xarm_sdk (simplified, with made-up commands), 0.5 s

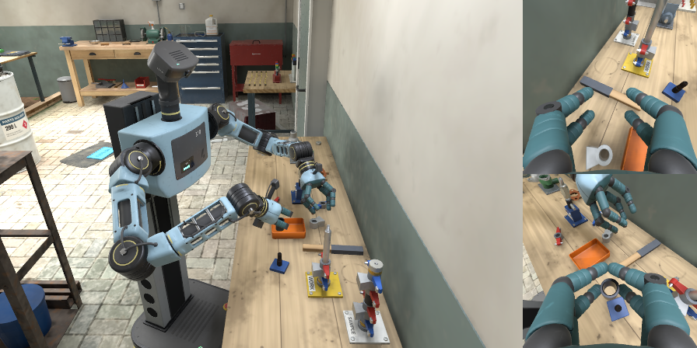R 473 -65 168, 21 73 -65, 96 -28 -1, 0, tips 19 -9 128, 19 5 126, -19 18 131, -19 -19 131. L 558 100 129, 56 -56 -61, -71 -71 0, 43, tips 19 29 131, 19 -30 131, -19 -30 131, -19 30 131. Base. Camera 796 -925 800, -36 81 -46, 91 41 -1
right.set_servo_cartesian([472.9, -65.0, 168.2, -179.5, -49.6, 73.4])
right.set_gripper_position(0)
right.move_thumb(18.6, -9.4, 127.9)
right.move_index(18.6, 5.0, 126.4)
right.move_middle(-18.6, 18.3, 130.8)
right.move_ring(-18.6, -18.6, 130.8)
left.set_servo_cartesian([558.1, 99.8, 128.9, 179.9, -52.1, -44.8])
left.set_gripper_position(327)
left.move_thumb(18.6, 29.3, 130.7)
left.move_index(18.6, -29.9, 131.2)
left.move_middle(-18.6, -30.1, 131.0)
left.move_ring(-18.6, 29.8, 130.8)
base.move(0.0, 0.0, 0.0)

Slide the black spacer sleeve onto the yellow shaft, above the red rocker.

right.set_servo_cartesian([590.7, -108.4, 260.9, -179.7, -49.9, 50.9])
right.move_thumb(18.6, -8.7, 127.7)
right.move_index(18.6, 3.4, 125.6)
right.move_middle(-18.6, 2.3, 124.4)
right.move_ring(-18.6, -2.6, 124.4)
left.set_servo_cartesian([558.0, 100.0, 128.9, 179.8, -52.1, -44.8])
left.set_gripper_position(328)
left.move_thumb(18.6, 29.4, 130.8)
left.move_index(18.6, -29.5, 131.2)
left.move_middle(-18.6, -31.1, 131.0)
left.move_ring(-18.6, 29.5, 130.8)
base.move(0.0, -0.1, 0.0)
